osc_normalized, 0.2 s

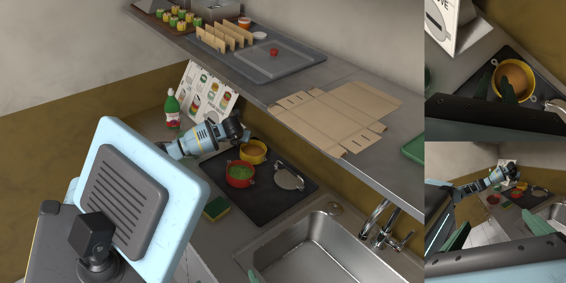R 360 -64 319, 2 95 -32, 100 -1 3, 110. L 616 652 102, 35 52 -78, 83 -56 0, 24. Base. Camera 249 -407 1037, 17 74 -65, 98 -22 0

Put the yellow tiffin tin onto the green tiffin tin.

[0.000, 0.000, 0.000, 0.000, 0.000, 0.000, -1.00, 0.006, 0.000, -0.012, 0.000, 0.000, 0.000, 0.56, 0.000, 0.000, 0.000]
